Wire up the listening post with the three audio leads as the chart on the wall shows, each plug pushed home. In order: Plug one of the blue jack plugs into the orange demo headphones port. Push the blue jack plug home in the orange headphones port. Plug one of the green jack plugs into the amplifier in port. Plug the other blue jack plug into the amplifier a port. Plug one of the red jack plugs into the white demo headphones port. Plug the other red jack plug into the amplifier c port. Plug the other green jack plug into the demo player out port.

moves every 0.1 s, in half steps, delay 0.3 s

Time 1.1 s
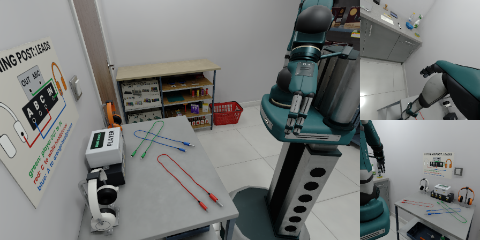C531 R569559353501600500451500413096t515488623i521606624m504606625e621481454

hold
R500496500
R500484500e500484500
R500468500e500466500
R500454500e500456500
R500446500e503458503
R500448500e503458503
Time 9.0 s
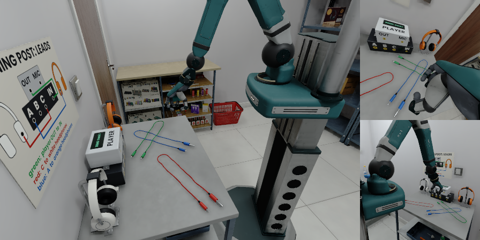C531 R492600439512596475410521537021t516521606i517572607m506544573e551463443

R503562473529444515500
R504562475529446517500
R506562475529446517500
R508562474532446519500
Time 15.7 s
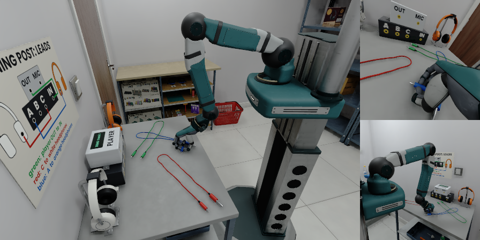C531 R495647426487593467407501537000t518534606i519556607m506543569e511512435

R500498500
R500484500498502500500
R498466502496506499500t503513493m500501498
R483442509491514494500
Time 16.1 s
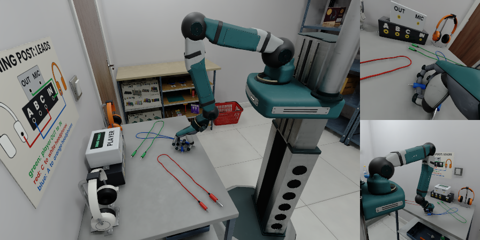C531 R495647426487593467407501537000t517534607i525554607m506544566e511512435

R465424520486524488500
R436438538481536485500
R410468554479544485500
R391490564477546486500
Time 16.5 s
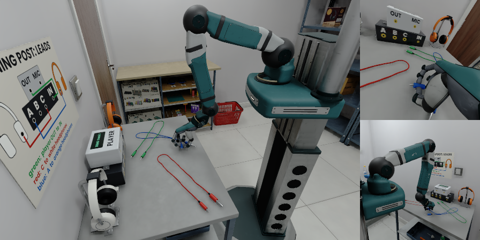C531 R494640427487593464409504542000t517535607i525554607m506544563e514504436

R388496567479546485500
R390498568479544485500t504513492i496490493
R393498570481544485500
R393498570481542485500
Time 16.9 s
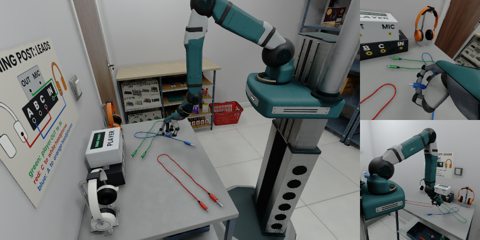C531 R476631436485588454426520564000t517535607i525554607m506545563e519494443

R394498567481540487500
R403500558484536489500
R413502546486530492500t504512493
R424504528491522494500
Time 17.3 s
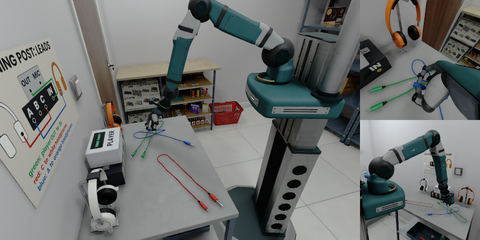C531 R453631448479582448452538579000t518535606i524555607m506545563e517498450

R437506511493514495500
R451508500
R465508496498502500500
R481504497
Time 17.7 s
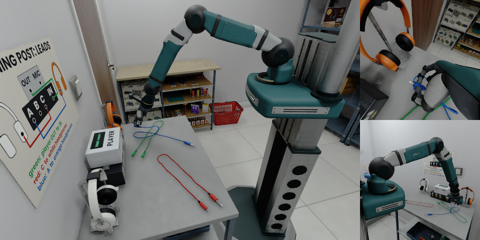C531 R434631457473579445474549583000t520535606i524555607m506545563e513508453

R492500499
R500500500500500500500
hold
R500500500
